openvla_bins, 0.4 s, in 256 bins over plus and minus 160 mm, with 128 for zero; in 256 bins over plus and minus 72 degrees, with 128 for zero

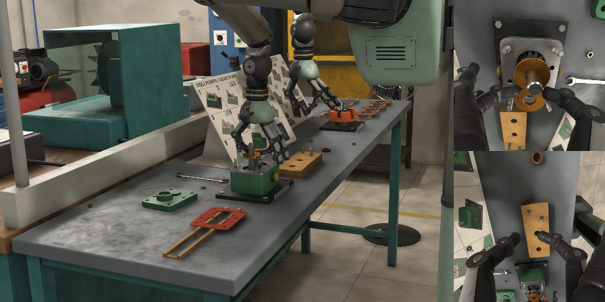R 238 -139 1848, 4 97 25, 88 9 -48, 24, tips 0 -22 144, 23 102 129, 0 20 146, -23 101 131. L 78 6 1586, 0 97 26, -89 -12 45, 29, tips 0 27 130, 23 -78 145, 0 -20 131, -23 -78 145. Base. Camera 511, -4 -97 -25

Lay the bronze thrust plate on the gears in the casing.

128 128 128 128 128 128 48 128 128 128 128 128 128 128 128 128 128 128 128 129 135 130 128 128 128 29 128 128 128 128 128 128 128 128 128 128 128 128 128 128 128
